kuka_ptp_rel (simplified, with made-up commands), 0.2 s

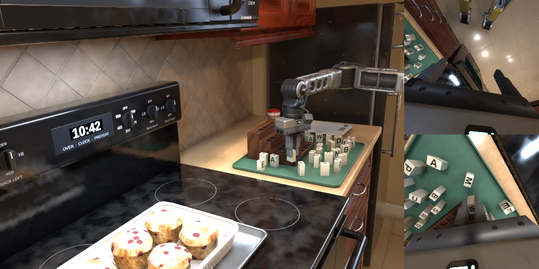R joints 96 61 -96 89 -87 89 -76, 475 -353 66, 0 0 -100, 97 25 0, 15. L joints 127 14 -83 103 -51 96 -86, 280 -12 276, 0 0 -100, 0 100 0, 110. Torso joints 423. Camera 1006 612 470, -22 -93 -29, -97 25 -6

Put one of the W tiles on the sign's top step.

R: PTP_REL {A1 4.80, A2 0.45, A3 -1.30, A4 -4.89, A5 1.79, A6 3.08, A7 4.86}
R: GRIP(0.0)
L: PTP_REL {A1 -0.01, A2 -0.05, A3 -0.03, A4 0.07, A5 -0.03, A6 -0.08, A7 0.07}
